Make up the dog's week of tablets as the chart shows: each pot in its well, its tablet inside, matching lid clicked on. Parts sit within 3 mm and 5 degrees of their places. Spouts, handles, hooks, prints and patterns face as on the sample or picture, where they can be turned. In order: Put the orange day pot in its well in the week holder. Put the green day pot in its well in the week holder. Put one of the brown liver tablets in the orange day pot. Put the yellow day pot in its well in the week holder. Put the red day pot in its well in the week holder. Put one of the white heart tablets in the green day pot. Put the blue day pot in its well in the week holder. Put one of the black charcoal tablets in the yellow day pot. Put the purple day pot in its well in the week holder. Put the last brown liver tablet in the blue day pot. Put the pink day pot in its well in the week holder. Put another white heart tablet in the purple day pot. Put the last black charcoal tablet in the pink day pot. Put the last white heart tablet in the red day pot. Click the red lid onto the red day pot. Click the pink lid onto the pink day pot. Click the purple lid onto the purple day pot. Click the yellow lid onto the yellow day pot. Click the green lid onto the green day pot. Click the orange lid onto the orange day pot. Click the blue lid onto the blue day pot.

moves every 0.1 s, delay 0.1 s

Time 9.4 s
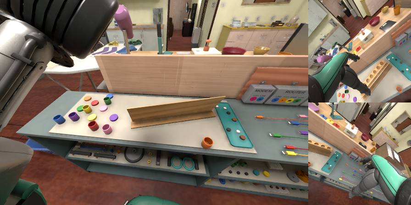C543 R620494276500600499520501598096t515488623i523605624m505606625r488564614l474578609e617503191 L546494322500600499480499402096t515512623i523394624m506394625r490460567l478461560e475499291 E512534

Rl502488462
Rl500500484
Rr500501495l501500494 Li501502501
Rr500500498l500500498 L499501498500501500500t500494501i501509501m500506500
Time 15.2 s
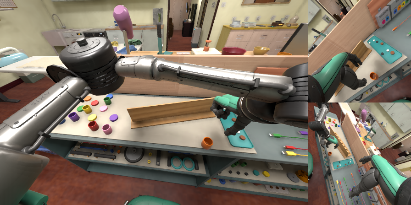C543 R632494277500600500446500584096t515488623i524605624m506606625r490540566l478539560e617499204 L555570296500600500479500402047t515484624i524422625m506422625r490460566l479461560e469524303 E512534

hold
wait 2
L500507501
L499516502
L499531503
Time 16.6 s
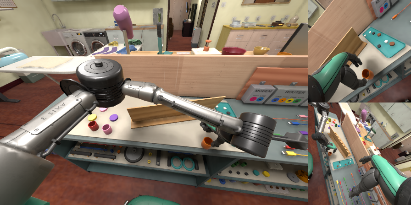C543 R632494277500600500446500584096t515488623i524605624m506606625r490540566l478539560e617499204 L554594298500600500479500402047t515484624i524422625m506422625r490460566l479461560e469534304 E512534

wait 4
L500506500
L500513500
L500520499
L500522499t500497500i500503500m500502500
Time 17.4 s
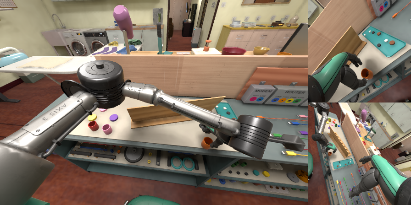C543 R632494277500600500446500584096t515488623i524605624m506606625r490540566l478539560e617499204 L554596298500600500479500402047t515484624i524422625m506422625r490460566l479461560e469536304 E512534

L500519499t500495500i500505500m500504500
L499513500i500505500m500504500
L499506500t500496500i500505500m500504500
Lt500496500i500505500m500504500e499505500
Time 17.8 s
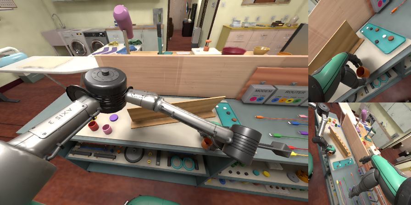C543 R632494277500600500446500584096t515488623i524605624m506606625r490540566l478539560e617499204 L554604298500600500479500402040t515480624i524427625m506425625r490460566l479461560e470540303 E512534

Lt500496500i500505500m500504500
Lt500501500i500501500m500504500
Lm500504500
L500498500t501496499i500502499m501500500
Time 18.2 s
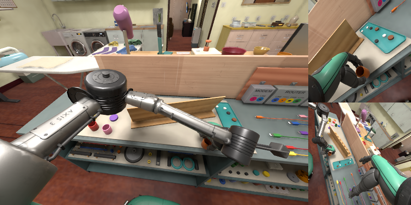C543 R632494277500600500446500584096t515488623i524605624m506606625r490540566l478539560e617499204 L554604298500600500479500402034t515479625i524430626m506429625r490460566l479461560e469541304 E512534

L500491500t501490498i499505499m500501499r500500498l500500498
L500480500t501489498r500500497l501500497
L500464501m500503499
L500451501i500505499r500500497l501499497e497477501
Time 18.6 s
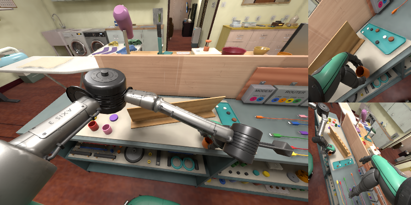C543 R632494277500600500446500584096t515488623i524605624m506606625r490540566l478539560e617499204 L554601298500600500479500402033t515477624i524430625m506429625r490460565l479461558e469540304 E512534

L500443502i500506499r500500497e496473501
L500441503l500500498e496473500
L500442506m500504499r500500497l500500498e497476499
L500445513t501490499i499506499l500500498e497476498
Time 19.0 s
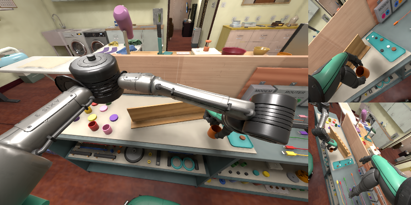C543 R632494277500600500446500584096t515488623i524605624m506606625r490540566l478539560e617499204 L554580299500600501479501402032t515477624i524431625m507429625r490460561l479460555e468530304 E512534

L499455527t501489498r500499497l500499498e491482500
L498467541l500499498e489488501
L497483553m499504499r500499498l500499498e489495502
L498494557e492500502
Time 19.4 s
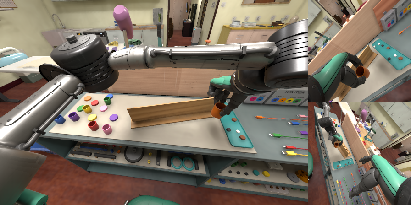C543 R632494277500600500446500584096t515488623i524605624m506606625r490540566l478539560e617499204 L553561309500600500479500402032t515477624i524431626m507429625r490459558l479459553e465522304 E512534

L497501559500500500500i499507499r499499499l500499499e493503502
L497502559
L497503559
L498507557i499507498r500499499
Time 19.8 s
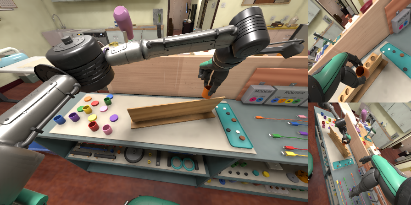C543 R632495278500600500446500584096t515488623i524605624m506606625r490540566l478539560e618500204 L553560333500600499479499402032t515477624i524431626m506429625r490459557l478458551e462523305 E512534

L498518552
L498532543
L499546528
L500554514
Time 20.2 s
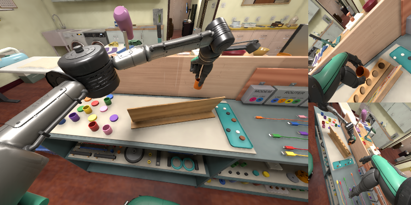C543 R632495278500600500446500584096t515488623i524605624m506606625r490540566l478539560e618500204 L552566354500600499479499402032t515477624i524431626m506430625r490458556l478458551e465528305 E512534

L501554504
L500548501
L500535500
L499523500
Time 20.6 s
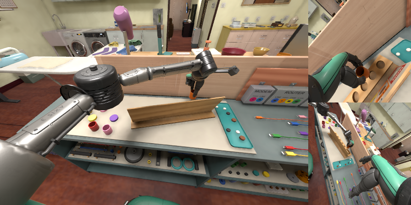C543 R632495278500600500446500584096t515488623i524605624m506606625r490540566l478539560e618500204 L552587358500600500479500402032t515477624i524431625m506430625r490458556l478458551e466539305 E512534

L500511499
hold
hold
hold
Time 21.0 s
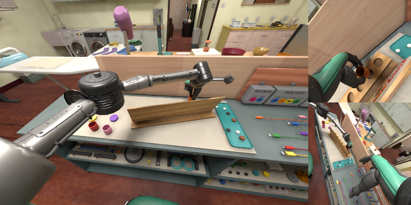C543 R632495278500600500446500584096t515488623i524605624m506606625r490540566l478539560e618500204 L552593358500600500479500402032t515477624i524431625m506430625r490458556l478458551e466542305 E512534

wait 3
L501501499501500503500
L503504499502500505500
L505507498502500508500
L506509497503500509500
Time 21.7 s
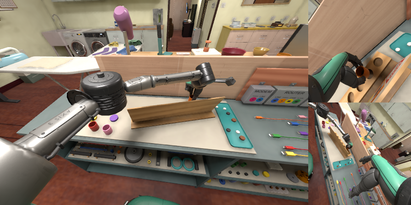C543 R632495278500600500446500584096t515488623i524605624m506606625r490540566l478539560e618500204 L553595357496600501479500402032t515477624i524431625m506430625r490458556l478458551e468542304 E512534

L506509497503500509500
L505508498503500508500
L503506499
L501505499
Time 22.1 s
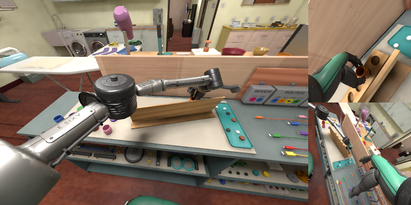C543 R632495278500600500446500584096t515488623i524605624m506606625r490540566l478539560e617500204 L555598357484599505479501402032t515477624i524431625m506430625r490458556l478458551e476542301 E512534

L501504499
L502504499e502507499
L500505500499500495500
L496506501497500489500
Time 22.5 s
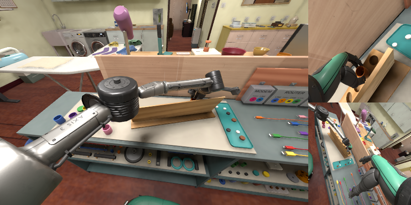C543 R632494277500600500446500584096t515488623i524605624m506606625r490540566l478539560e618499204 L555600356484599505479502402032t515477624i524431626m506430625r490458556l478458551e477543300 E512534

L492505502497500486500
L492505501497500487500
L495503500
L499501500499500497500
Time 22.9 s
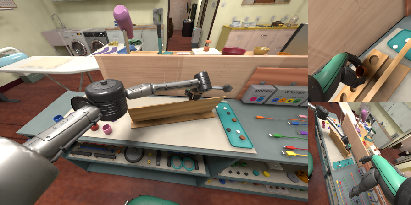C543 R632494277500600500446500584096t515488623i524605624m506606625r490540566l478539560e618499204 L553602357501600501479502402032t514477624i524431625m506430625r490458556l478458551e468547303 E512534

hold
L500500500
hold
hold
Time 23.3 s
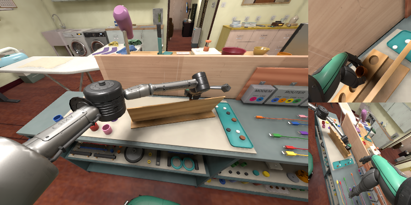C543 R632494277500600500446500584096t515488623i524605624m506606625r490540566l478539560e617499204 L553602357502600501479501402032t514477624i524431625m506430625r490458556l478458551e466548304 E512534

hold
hold
R498506504500502500500t500505501i500491501m500494500 L500499500500502500500t501495499i499504499m500502499
R495514509500505500500t500511501i500486501m500489500 Lt500501500i500501500m500501500
R491526516500509500500t500511501i500486500m500488500 L500499500500502500500i500499500m500499500
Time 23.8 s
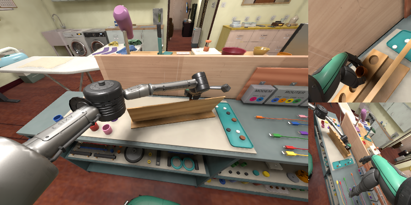C543 R632496278500600500447500585096t515491624i524600625m506603625r490540566l478539560e618500204 L553602357502600501478501403032t515477624i524431625m506429625r490458556l478458551e466548304 E512534

R488536522500512500500t500513500i500489500m500488500 Lt500501500i500498500m500498500
R486542526500514500500t500512500i500495500m500488500 L500498500t500501500i500497500m500497500
R485544528501514500500t500506500i500494500m500494500 L500496500t500499500i500500499m500499500
R484544528501514500500t500506500m500495500 L499488500t500505500i500494500m500495500r500501501l500501501
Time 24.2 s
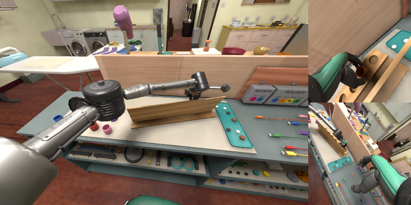C543 R627511288500600500462500593066t515506624i524587625m506587625r490540566l478539560e621509201 L553602357502600501477501403037t514479624i524428626m506427625r490458556l478458551e465548304 E512534

R484544528501514500500i500498500m500499500 L497481500i500494500r500503503l500500503
R484544528500515500500t500508500i500498500m500496500r500501498l501501498 L483478501t501505500r500501506l500501504
R484544528500515500500t500501500i500499500m500499500r500501500l501500500 L465482503r500501505l501503504e465490509
R484544528500515500500m500498500 L450489505l501502505
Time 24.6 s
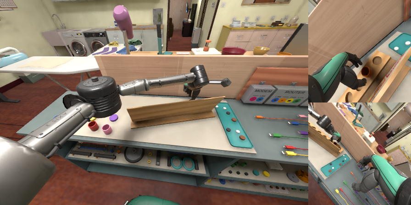C543 R620529299500600500482500598056t515512624i524583625m506584625r490540565l479539559e624518202 L549595357502600501477502403046t515484624i524423625m506423625r490460560l478459554e462546305 E512534

R484544528501514500500r500500501l500500501 L442496506499499501500r500500502
R484544528501514500500 L439500505r500500502
R485544528501514500500 L439501505r500500502l500500502e445499496
R485544528500515500500 L440501505r500500502e446498492
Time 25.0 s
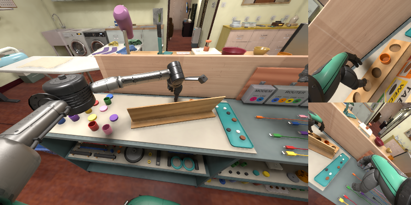C543 R614547310500600500502500600058t515510624i524583625m506583625r490540566l479539560e625517204 L526593359502600501477502403047t515484624i524422625m506423625r490460564l479461558e441544307 E512534

R485544528501515500500 L439501506r500500502e449498488
R485544529501515500500 L439501506e451499484
R485543528501514500500 L439501506e453498481
R486540526500513500500 L440500505499499501500e456497479
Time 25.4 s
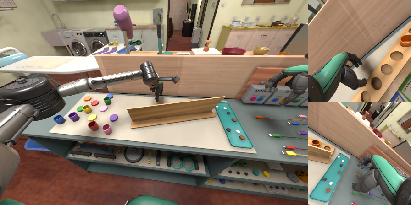C543 R608565322500600500522500597058t515510624i524583625m506583625r490540566l479539560e621506213 L502593362502600501477502403047t515484624i524422625m506423625r490460566l478461560e420544302 E512534

R488534523501511500500 L440500505e459497477
R492525517501509500500 L440500505e462496475
R495516510501506500500 L440500505
R497507505 L440500505
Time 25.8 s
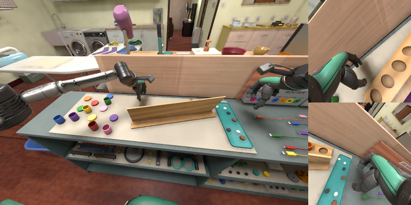C543 R604578330500600500536500593058t515510624i524583625m506583625r490540566l479539560e616499228 L477593364501600501478501402047t515484624i524422625m506423625r490460566l478461560e402543293 E512534

L440500505
Ri500501500 L440500505
L440500506
L440501505499499501500
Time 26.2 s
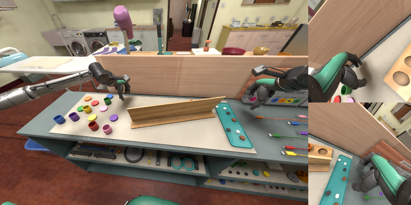C543 R603579331500600500537500593058t515510624i524583625m506583625r490540566l479539560e615499231 L453593366501600501478501402047t515484624i524422625m506423625r490460566l478461560e390541282 E512534

L441500505
L445500505
L451500504
L463500503
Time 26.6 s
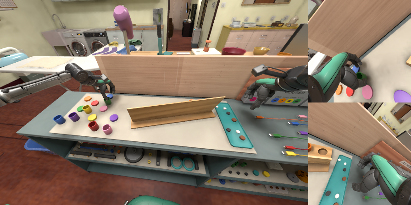C543 R603579331500600501537500593058t515510624i524584625m506583625r490540566l479539560e615499231 L430594369500600500479500402047t515484624i524422625m506423625r490460566l478461560e383540272 E512534

L476499502
L489500501
hold
hold
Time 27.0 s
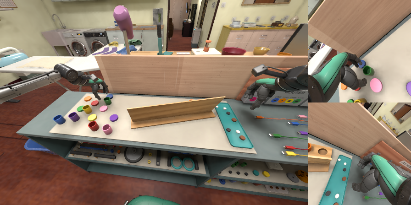C543 R603579331500600501537500593058t515510624i524584625m506583625r490540566l479539560e615499231 L421594370500600500479500402047t515484624i524422625m506423625r490460566l478461560e381540269 E512534

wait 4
Rt500499500i500501500
Rt500495501i498507501m500488496
Rt500487501i495513501m499470480
Rt500484500i495519499m500464462
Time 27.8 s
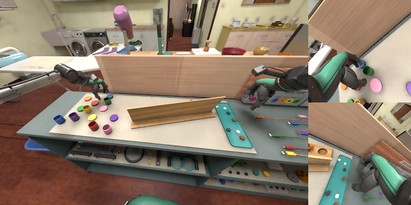C543 R603579331500600501537500593060t515507625i523588626m506576623r490540566l479539560e615499231 L421594370500600500479500402047t515484624i524422625m506423625r490460566l478461560e381540269 E512534

Rt500483498i494512499m500474459
Ri495507498m501489473
Ri497503499
Rm500499494
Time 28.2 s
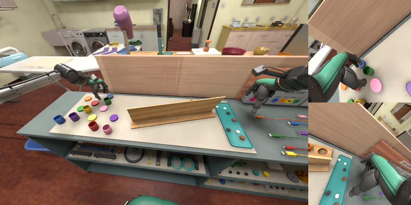C543 R603579331500600501537500593070t515489623i516604624m506543580r490540566l479539560e615499231 L421594370500600500479500402047t515484624i524422625m506423625r490460566l478461560e381540269 E512534

Rm500500495
R500504500t500510501i500495501 L501503501
R500511500t500515501i500490501 L504508503
R500524500t500515499i500488501 L506516504
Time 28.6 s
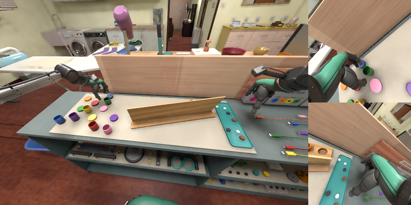C543 R603580331500600501537500593064t515493624i515601625m506543574r490540566l479539560e615499231 L422595370500600500479500402047t515484624i524422625m506423625r490460566l478461560e381540269 E512534

R499537500t500511493i500491499 L507521504e504502507
R499545500t501511486i500491491 L505522503500499500500t500495500i500505500m501504500
R499544500t501510484i500489484 L502516502
R499535500500500500500t501510489i501489484 L500510500t500495500i500505500m500504500
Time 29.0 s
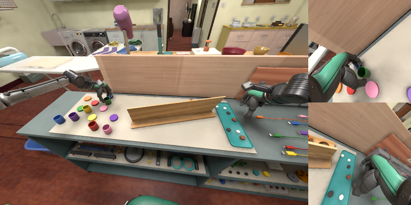C543 R603595330500600500537500593038t516511615i515585621m506543574r490540566l479539560e615502236 L424602371500600500479500402043t515482624i524425625m506424625r490460566l478461560e383541272 E512534

R499523500t501512494i501490490 Lt500496500i500505500m500504500
R499512500t501510498i502490496 Lt500496500i500505500m500504500
R500505500t500505499i501492499 Lt500496500i500505500m500504500
Rt500501500 Lt500501500i499500500m500504500
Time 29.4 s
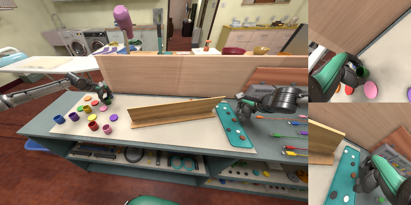C543 R603604331500600500537500593019t517524606i517572608m506543574r490540566l479539560e615507241 L424604371500600500480500402034t515478625i524430626m506429625r490460566l478461560e383541272 E512534

Rt500499500i500498500 Lt500498500i499502500m500501500
Ri500499500 L501495499t500492498i499504499m500501499r500500499l501500499
L502487499t501488498i500506499m500502499r500500497l501500497
Rt500501499i500497499m500500499r500500499l500500499 L508473499t501491498i500504499
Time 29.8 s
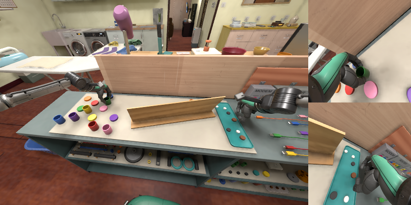C543 R603604331500600500537500593017t517523606i517569608m506543574r490540566l479539560e615507241 L424603371500600500480500402033t515478624i524430626m506430625r490460565l479461559e383541272 E512534

Rt500502500i500499500m500501500r500499500l501500500 L517461497t501491499i499505499m500504499r500500497
Ri500499500r500500499 L530458495i499506499r500500497l501500497
Ri500501501m500500501r500500501l500500501 L543467493
L552480492t501490498m500504499r500500497
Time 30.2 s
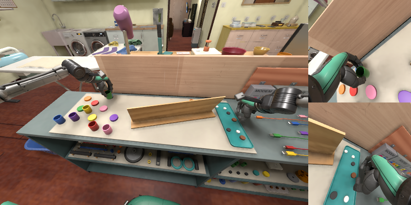C543 R603604331500600500537500593016t517525606i517567607m506544574r490540566l479539559e615507241 L433589370500600500480500402032t515477625i524431626m506430625r490460561l479461556e383539272 E512534

L556492491t501489498m500505499r500499497l500500498e514498520
L558499490t501488497i499507498l500500498e517499523
L559501490r500499498e520502524
Rr500500499 L559501489r500499498l500499498e522503525
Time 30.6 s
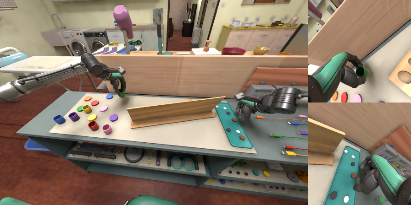C543 R603604331500600500537500593015t517525606i517568608m506543574r490540567l478539560e615507241 L455586366500600500480500402032t515477624i524431626m506430625r490460558l479461553e389538280 E512534

L559499490e526501526
L558502489e529503526
L558500490r499499499l500499499e533502526
L558501490e537502526
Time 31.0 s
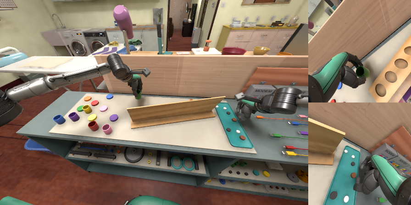C543 R603604331500600500537500593015t517525606i517568608m506543574r490540566l478539560e615507241 L479586361500600500480500402032t515477624i524431625m506430625r491459557l479460551e399540291 E512534

L558501490e539502524
L558501489e541502522
L558501489e543502519
L554506490e543504516
